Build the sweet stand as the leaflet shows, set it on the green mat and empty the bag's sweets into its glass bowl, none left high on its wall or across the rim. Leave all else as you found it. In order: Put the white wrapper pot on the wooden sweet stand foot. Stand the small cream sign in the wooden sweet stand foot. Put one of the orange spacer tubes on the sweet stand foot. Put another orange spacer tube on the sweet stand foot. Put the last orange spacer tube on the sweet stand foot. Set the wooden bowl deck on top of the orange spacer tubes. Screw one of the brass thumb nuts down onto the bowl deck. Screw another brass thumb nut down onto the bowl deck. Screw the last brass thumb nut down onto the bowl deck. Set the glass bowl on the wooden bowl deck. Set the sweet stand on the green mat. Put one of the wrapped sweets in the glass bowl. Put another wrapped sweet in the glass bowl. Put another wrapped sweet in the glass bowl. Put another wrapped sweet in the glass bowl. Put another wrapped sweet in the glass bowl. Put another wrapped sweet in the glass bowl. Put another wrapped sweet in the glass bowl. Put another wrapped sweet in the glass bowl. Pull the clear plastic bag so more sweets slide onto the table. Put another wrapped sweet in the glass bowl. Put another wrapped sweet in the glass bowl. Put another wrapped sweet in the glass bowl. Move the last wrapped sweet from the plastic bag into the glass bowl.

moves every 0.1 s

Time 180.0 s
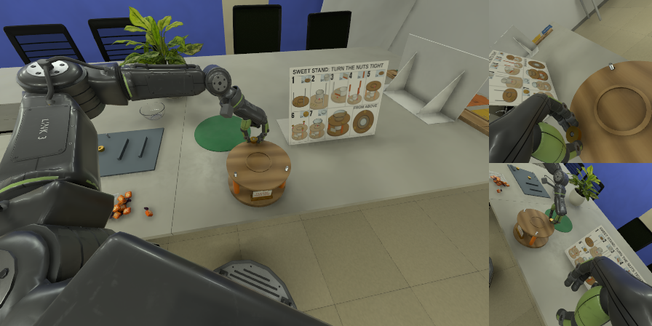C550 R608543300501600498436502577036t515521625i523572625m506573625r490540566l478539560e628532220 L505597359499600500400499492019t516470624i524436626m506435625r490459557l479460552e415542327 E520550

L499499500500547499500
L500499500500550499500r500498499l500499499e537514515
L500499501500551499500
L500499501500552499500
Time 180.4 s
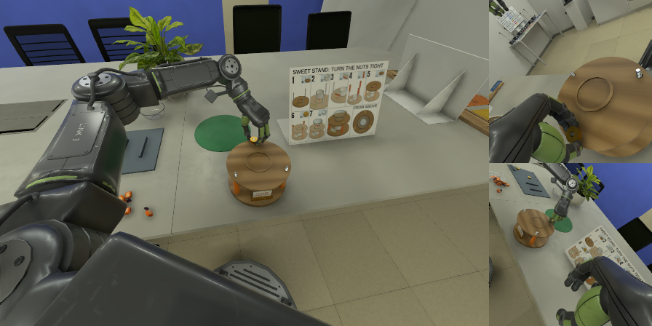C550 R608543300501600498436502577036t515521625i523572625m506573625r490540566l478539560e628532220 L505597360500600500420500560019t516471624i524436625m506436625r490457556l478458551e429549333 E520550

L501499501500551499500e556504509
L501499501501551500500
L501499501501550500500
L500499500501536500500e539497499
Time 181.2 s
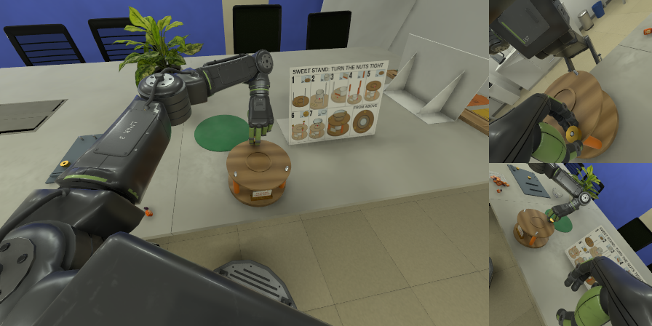C550 R608543300501600498436502577036t515521625i523572625m506573625r490540566l478539560e628532220 L505597360500600499496501600019t516470624i524436626m506436625r490457556l478458551e456549335 E520550

L500499500501499500500t499495499i500503499m500502499
L499499500501498500500t500501500i500499500m500499500
L499499500500494500500t500503500i500498500m500498500
L499499500500478501500t500505500i499496500m500496500
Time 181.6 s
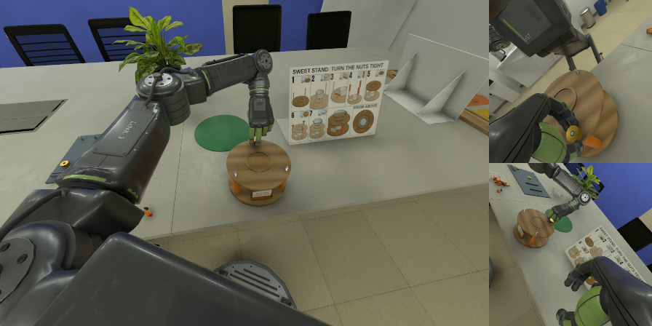C550 R608543300501600498436502577036t515521625i523572625m506573625r490540566l478539560e628532220 L506597360500600500492500600023t517472624i524434626m506434625r490457556l478458551e455549335 E520550

L499499500500460501500t499508500i499492500m500492500r500501502l500501501e462500501
L498499500501450500500t499506500i499492499m500493500r500502506l501502505
L498498500501449500500i500495500m500496500r500502504l500501504e447497495
L498498499500449500500i500499500r500503504l501502504
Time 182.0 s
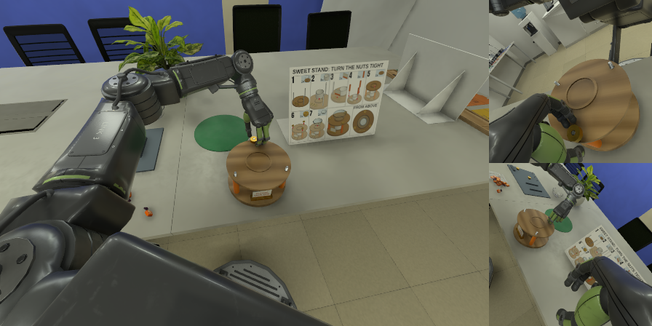C550 R607543300501600498436502577036t515521625i523572625m506573625r490540566l478539560e628532220 L506597360499600500433499574037t516479624i523426625m506427625r490459560l479460554e436549334 E520550

L499498499500448500500r500502504l500501504e452492488
L499499500500449500500i500501500l501501504
L498499499500452500500l500500503e467483486
L498499499501456499500r500500502e475476486
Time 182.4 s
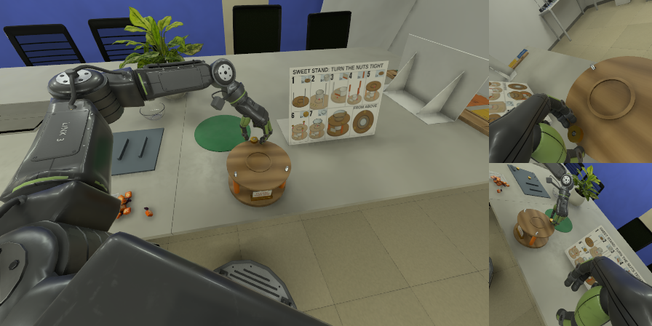C550 R608543300501600498436502577036t515521625i523572625m506573625r490540566l478539560e628532220 L506597360499600499400499509037t516479624i523427626m506427625r490461564l479461559e419544329 E520550

L499498499501461499500
L500499499500463500500r500499501
L499499499500464500500r500499501e502472493
L499499498500465500500e504480496
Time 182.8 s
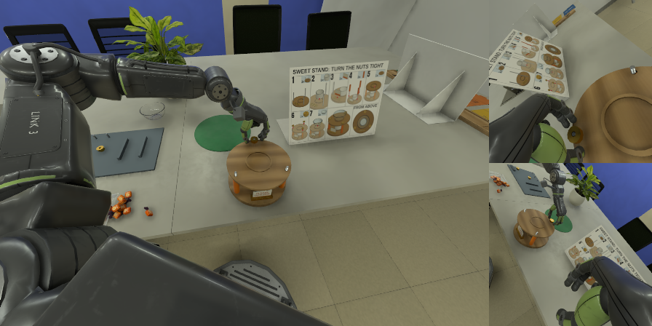C550 R608543300501600498436502577036t515521625i523572625m506573625r490540566l478539560e628532221 L506597360500600500408499460037t516479624i524427626m506427625r490460565l478461559e415533325 E520550

L500499498500465500500e505499502
L500499499500462501500e509513508
L499499500500457501500
L500499500500453500500
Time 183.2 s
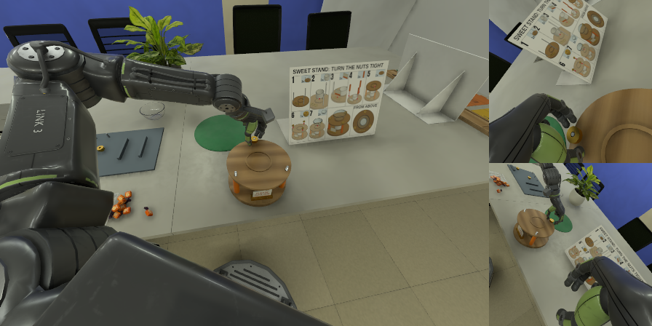C550 R608543300501600498436502577036t515521625i523572625m506573625r490540566l478539560e628532221 L506597360499600499449499414037t516479624i524427626m506427625r490460566l478461559e419534327 E520550

L501499499501450500500
L500499499501449501500
L500499500500449501500e549493508
L500500499499448501500
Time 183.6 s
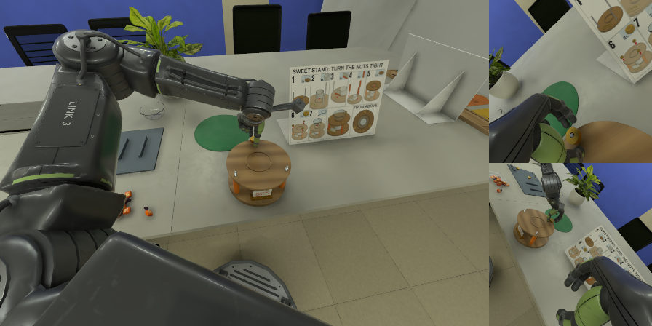C550 R608543300501600498436502577036t515521625i523572625m506573625r490540566l478539560e628532221 L506597360501600500511500401037t516479624i524427626m506427625r490460566l478461559e437531332 E520550

L499500499499449502500
L499500499499449502500e546498500
L499500499500450501500e545487494
L499499498500466501500
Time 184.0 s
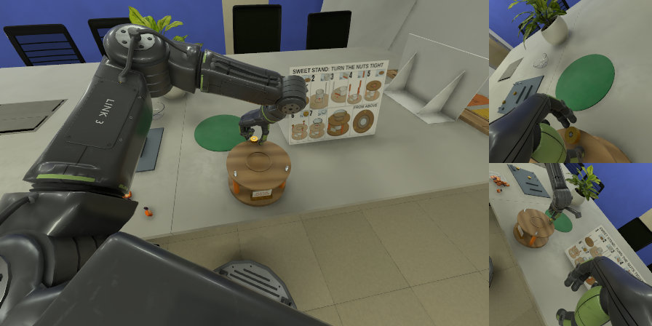C550 R607543300501600498436502577036t515521625i523572625m506573625r490540566l478539560e628532221 L506597360500600500582500443037t516479624i524427626m506427625r490460566l478461559e456529331 E520550

L499498499500486501500e513496497
hold
hold
Lt499497500i500504500m500504500
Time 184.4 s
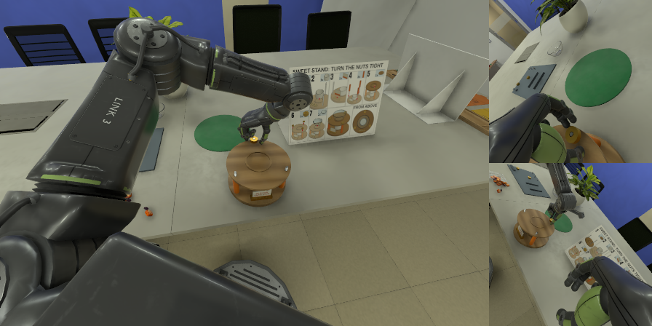C550 R607543300501600498436502577036t515521625i523572625m506573625r490540566l478539560e628532221 L506597360499600500588500453037t516479624i524427626m506427625r490460566l478461559e459528331 E520550

L499499499500502499500t499496500i500505500m500505500
Lt500496500i500505500m500505500
L499499500500502500500t500496500i500505500m500505500
L499499500500502500500t500497500i500505500m500505500
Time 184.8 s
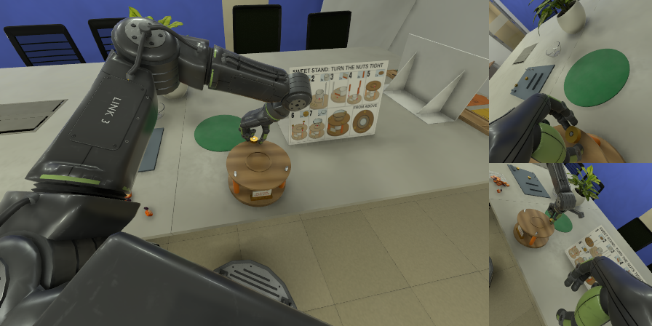C550 R607543300501600498436502577036t515521625i523572625m506573625r490540566l478539560e628532221 L506597360500600500587500451028t515475624i524433626m506433625r490460566l478461559e458528331 E520550

L498499499500506500500t500497500i500505500m500505500
L498499499500523500500t500497501i500506500m500500499
L498499499500542499500t500496500i500501499m500499499e471491499
L498499498500552499500t500496499i500503499m500504499
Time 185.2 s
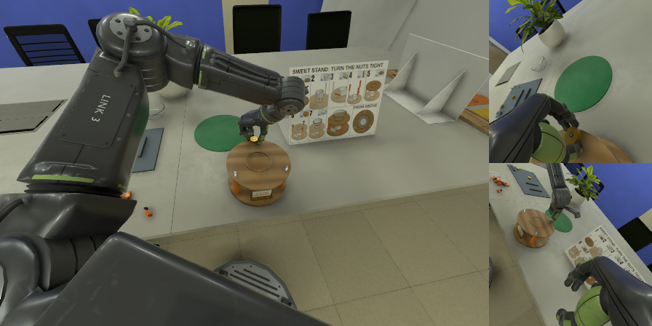C550 R607543300501600498436502577036t515521625i523572625m506573625r490540566l478539560e627532220 L506597360500600500567500425022t515473625i524437626m506434625r490460566l478461559e451526331 E520550

L498498498500553499500t501486495i499507497m500509497r500500498l501500498e455496497
L498499498500553499500t501477492i498513496m500514496r500500497
L498499498500552499500t501475491i498515495m499513495l501500497e451504493
L497498498500546499500m499514494r500500497
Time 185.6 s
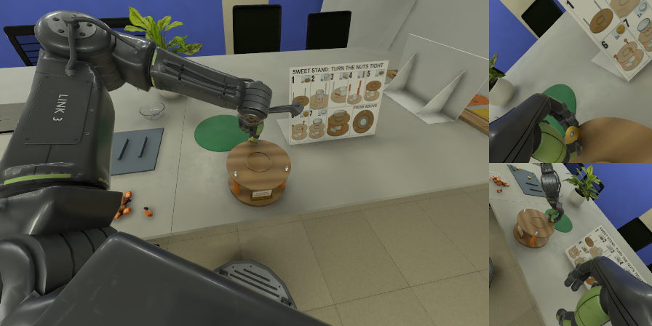C550 R608543300501600498436502577036t515521625i523572625m506573625r490540566l478539560e628532220 L506597360500600500494500400019t517470624i524437625m506436625r490460564l479461557e432526329 E520550

L497498498500538499500r500500497l501500497
L498498499500530499500
L498498499500524499500t500477491r500500497l500500498
L498498500500521499500l500500498e486502495
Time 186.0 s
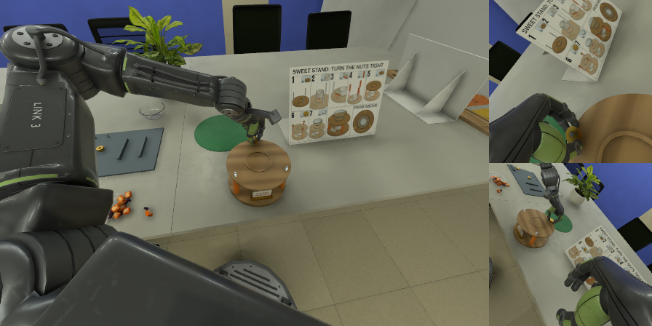C550 R608543300501600498436502577036t515521625i523572625m506573625r490540566l478539560e628532220 L506597359500600500449500414018t517470624i525438625m505436625r491460560l479461554e420530326 E520550

L499498500499521499500
L499498500499521500500r500499498l500499498
L499498500500521499500
L499498500500521499500
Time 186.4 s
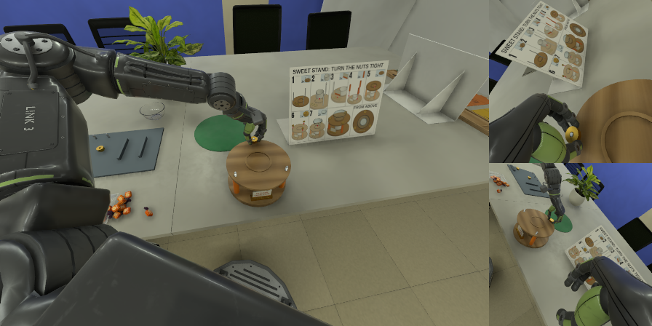C550 R608543300501600498436502577036t515521625i523572625m506573625r490540566l478539560e628532220 L506597359500600500424500434018t516470624i525439625m505437625r491459558l479460552e416531325 E520550

L498498500500521500500t500476491r499499498l500499499
L499497500500521500500
L499498500500521499500
L499497500500521499500r500498499l500499500
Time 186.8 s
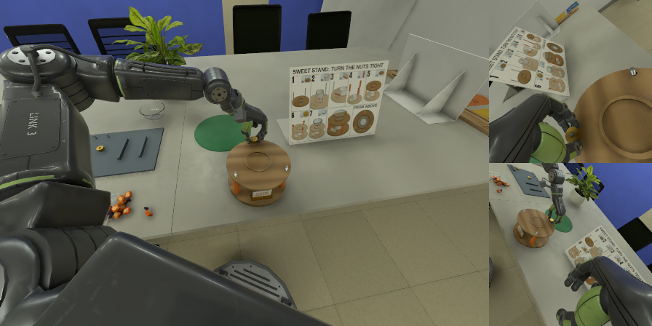C550 R608543300501600498436502577036t515521625i523572625m506573625r490540566l478539560e628532220 L505597359500600500408500461018t516470624i525439625m505437625r490459556l478459551e414536325 E520550

L499497500500521500500
L499498500500522500500
L500498500500522499500e506510505
L500497500500522499500
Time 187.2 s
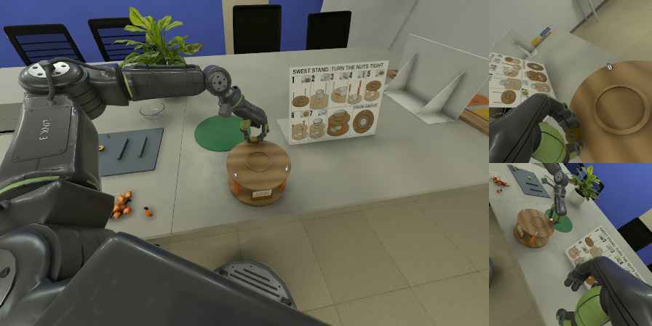C550 R608543300501600498436502577036t515521625i523572625m506573625r490540566l478539560e628532221 L505598359500600499400500492018t516470624i525439625m505437625r490457556l478458551e415541327 E520550

L500497500500521500500
L500498500500521500500
L500498500501521500500
L500497500500522500500
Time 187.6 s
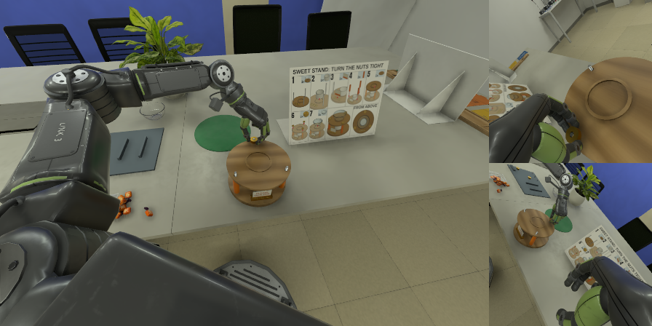C550 R608543300501600498436502577036t515521625i523572625m506573625r490540566l478539560e628532220 L505598359500600500403500523018t516470624i525439625m505437625r490457556l478458551e420546330 E520550

L500498500500522500500
L500498500500521500500e520502507
L500498500500521500500
L500498500500522500500t499476491
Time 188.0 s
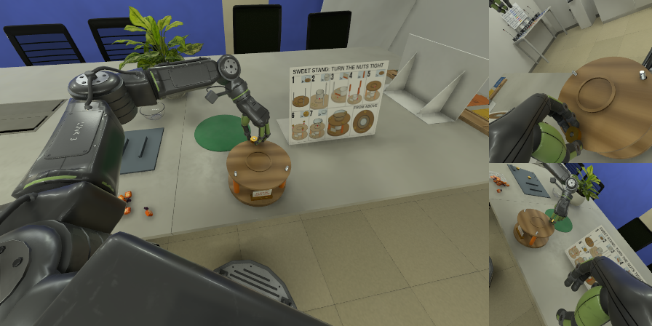C550 R608543300501600498436502577036t515521625i523572625m506573625r490540566l478539560e628532220 L505597360500600499415500552018t516470624i525439625m505437625r490457556l478458551e427548333 E520550

L500498500500522500500
L500498500500521500500
L500498499501521500500
L500498499501521500500e524498504
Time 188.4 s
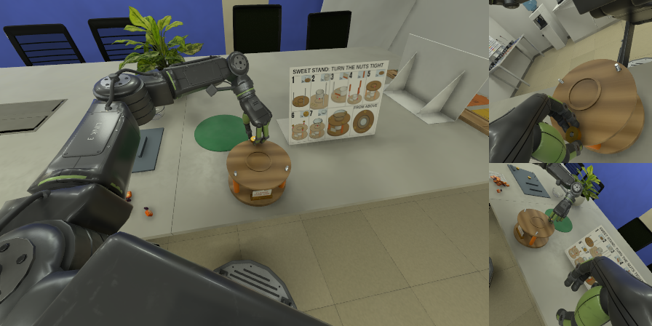C550 R608543300501600498436502577036t515521625i523572625m506573625r490540566l478539560e628532220 L506597360501600500435501576018t516470624i525439625m505437625r490457556l478458551e436550335 E520550

L500498500500522500500
L499499499500497500500
hold
hold
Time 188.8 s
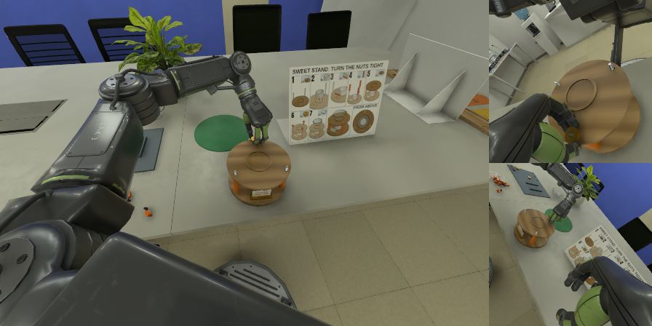C550 R608543300501600498436502577036t515521625i523572625m506573625r490540566l478539560e628532220 L505598360501600500439501579017t513470624i525439625m505436625r490457556l478458551e437550335 E520550

Lm500515493
hold
L499499499500501500500
L499498499500508501500
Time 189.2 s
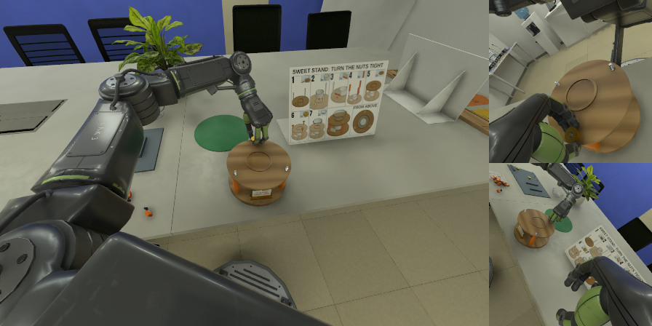C550 R608543300501600498436502577036t515521625i523572625m506573625r490540566l478539560e628532220 L506598360501600500439501579017t513470624i525439625m505436625r490457556l478458551e437550335 E520550

L498498498500516501500
L499498498500521501500t504476491i497511496
L499497499500521500500
L499497499500516500500
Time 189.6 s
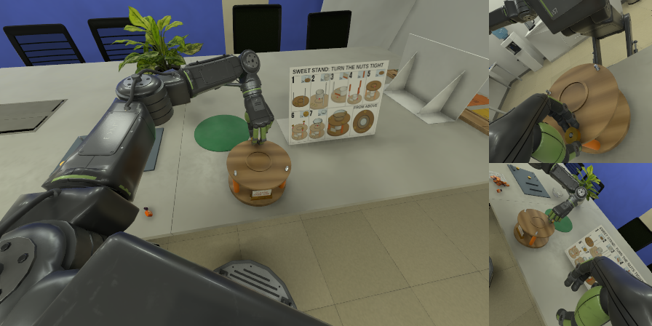C550 R608543300501600498436502577036t515521625i523572625m506573625r490540566l478539560e628532220 L505597360500600500462500593018t515471624i524440625m505437625r490457556l478458551e446550335 E520550

L499497498500510500500
L499497499500507500500
L499497499500507500500
L499497499501507500500
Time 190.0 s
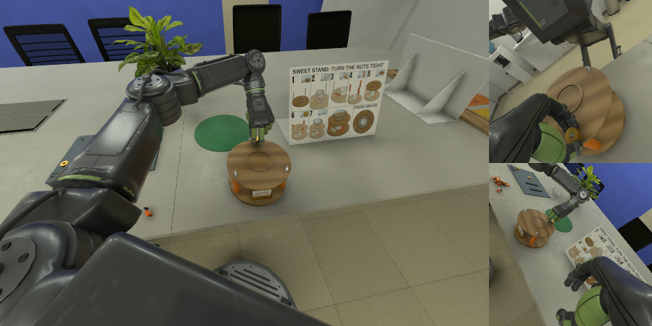C550 R607543300501600498436502577036t515521625i523572625m506573625r490540566l478539560e628532220 L506597360499600499475500597017t516471624i524440625m505437625r490457556l478458551e450550335 E520550

L499497499501508500500
L499497499500513499500e514496499
L499496499500517499500
L499496499500512500500t499475491
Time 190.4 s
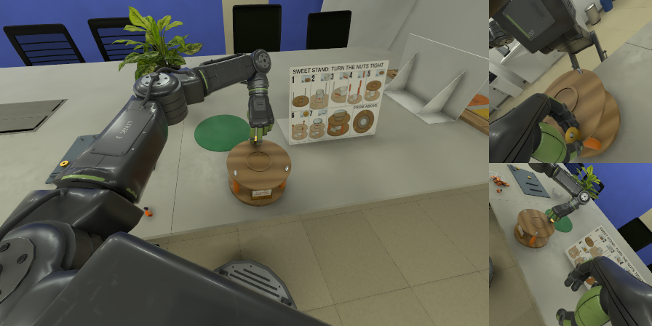C550 R608543300501600498436502577036t515521625i523572625m506573625r490540566l478539560e628532220 L506597360500600500489500599017t517471624i524439625m505437625r490457556l478458551e454549335 E520550

L499497499
L498498499500501500500
hold
Lt498480493i498509497m500511495
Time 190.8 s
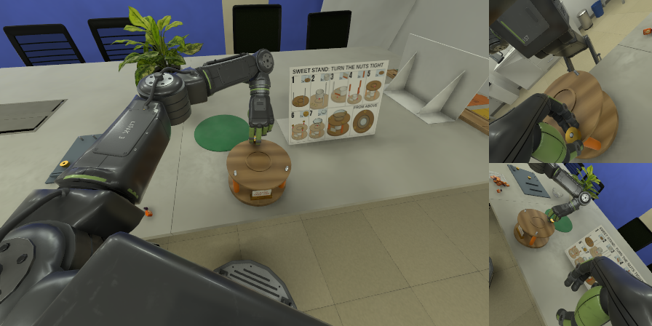C550 R607543300501600498436502577036t515521625i523572625m506573625r490540566l478539560e628532220 L506597360500600500497500600017t517471624i524439625m505437625r490457556l478458551e456549335 E520550

Lt499492498i499504499m500504498
L499497499500499500500t500501500i500499500m500499500
L499497499500498500500t500503500i500497500m500497500
L499498499500498500500t500504500i500495500m500495500
L499499499500498500500t499508500i500489500m500491500r500501502l500500502
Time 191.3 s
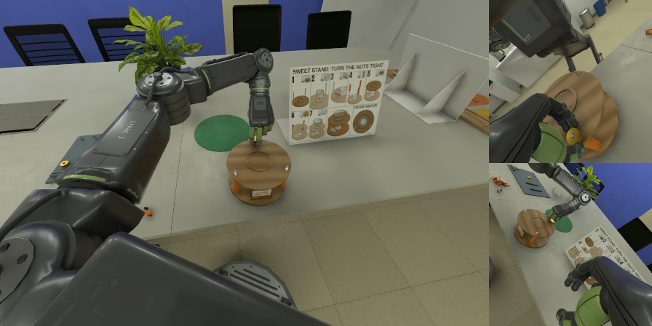C550 R607543300501600498436502577036t515521625i523572625m506573625r490540566l478539560e628532220 L506596360500600500494500600024t517474624i524436625m505435625r490457556l478458551e455549335 E520550

L499500500500496500500t498507500i500491500m501493500r500502506l500501503
L499500500500480500500t498503500r500501504l500501503
L500499500500461500500r500503504l501502506e463499501
L499498500500451500500r500502504
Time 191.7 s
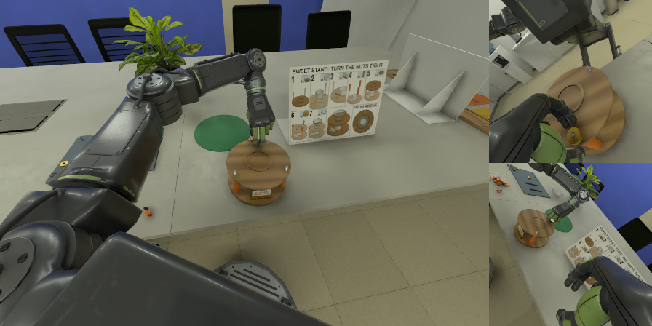C550 R607543300501600498436502577036t515521625i523572625m506573625r490540566l478539560e627532220 L506597360499600500465500594037t515480624i524427625m506428625r490459561l478460555e447549336 E520550

L500498500500449500500
L500498499500449500500e450497492
L499498499501449500500r500500502l500500501
L499498500501449500500e457486486
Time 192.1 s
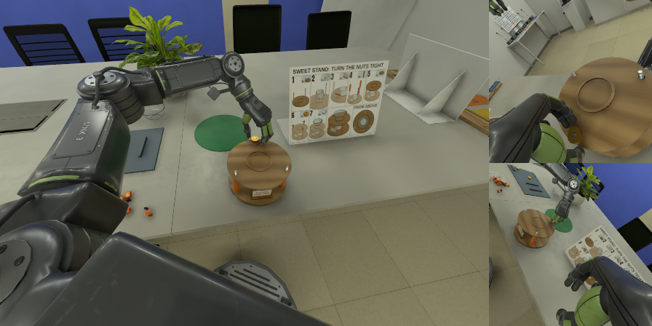C550 R608543300501600498436502577036t515521625i523572625m506573625r490540566l478539560e628532220 L506597360498600500411498545037t515479624i524427625m506428625r490461564l479461559e427547332 E520550

L499499499500451499500r500499501
L499499499500456499500r500499501e476477487
L499499499501460499500
L499498499501463500500
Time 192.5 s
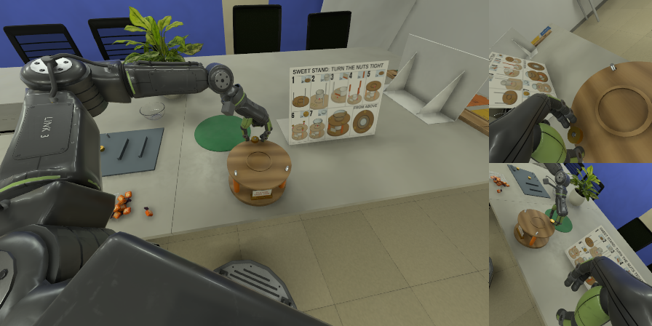C550 R608543300501600498436502577036t515521625i523572625m506573625r490540566l478539560e628532221 L507597361499600500402499480037t515479624i524427625m506428625r490460566l479461559e416538327 E520550

L499499498500465500500
L500499498500466500500
L500499499500465500500e506495501
L500499499500460500500e511504506
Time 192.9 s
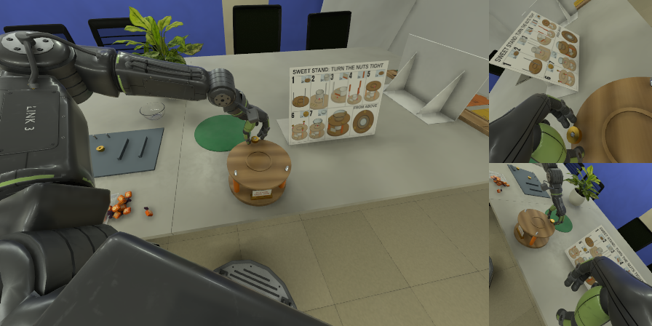C550 R608543300501600498436502577036t515521625i523572625m506573625r490540566l478539560e628532221 L507597360499600500424499435037t515479624i524427625m506428625r490460566l479461559e417531326 E520550

L499499500500456500500
L500498500501452500500
L500499499501450501500e542487509
L500499499500449501500
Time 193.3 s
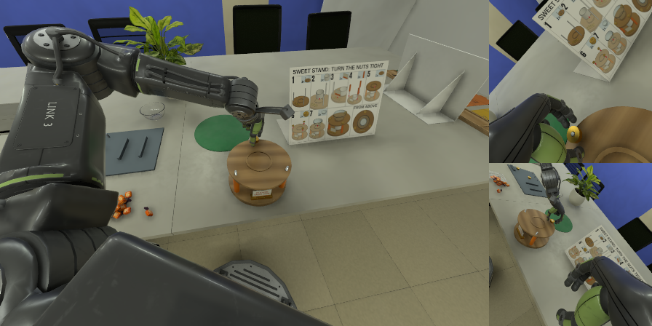C550 R608543300501600498436502577036t515521625i523572625m506573625r490540566l478539560e628532221 L507597360500600500483500401037t515479624i524427625m506428625r490460566l479461559e428529329 E520550

L500499500500449501500e550493507
L500500499500449501500
L499500499500449501500e548501503
L499500498499448501500
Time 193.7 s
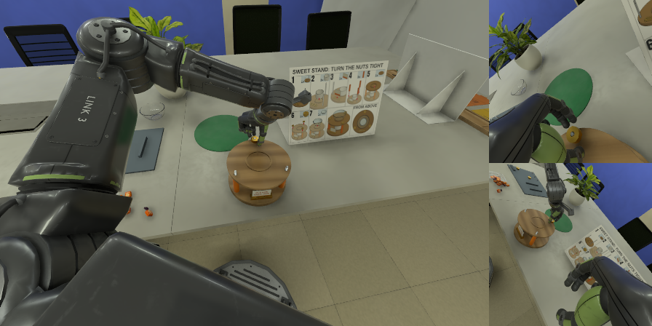C550 R608543300501600498436502577036t515521625i523572625m506573625r490540566l478539560e628532221 L507596361500600501555500416037t515479624i524427625m506428625r490460566l479461559e448528331 E520550

L499500498499450501500e542502498
L499499499499467501500e529497496
L499498499500486501500
hold
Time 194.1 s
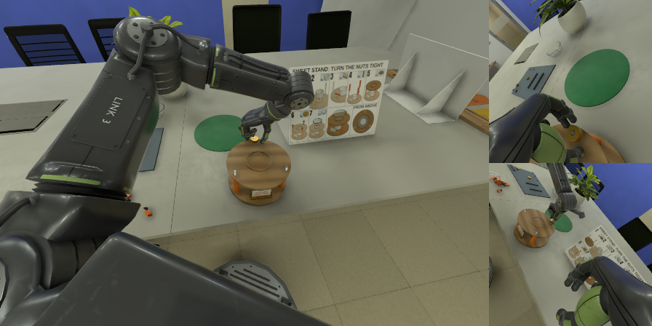C550 R607543300501600498436502577036t515521625i523572625m506573625r490540566l478539560e627532221 L506596360499600500588501453037t515479624i524427625m506428625r490460566l479461559e459528331 E520550

hold
L499500501500501499500t500497500i500503500m500503500
L499499501500502499500t500495500i500504500m500504500
L498499500500502500500i500504500
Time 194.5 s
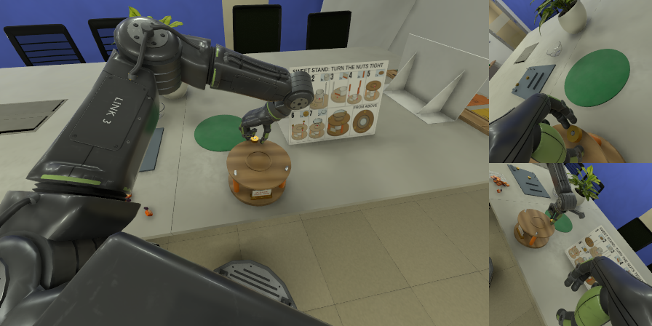C550 R607543300501600498436502577036t515521625i523572625m506573625r490540566l478539560e628532221 L507597360500600500588500453034t515478624i524429625m506429625r490460566l479461559e459528331 E520550

L498499500500502500500t500496500i500504500m500504500
L499499500500502500500t500496500i500504500m500504500
L499499499500504500500i500504500m500504500
L499499499500510500500t500496500i500504500m500504500
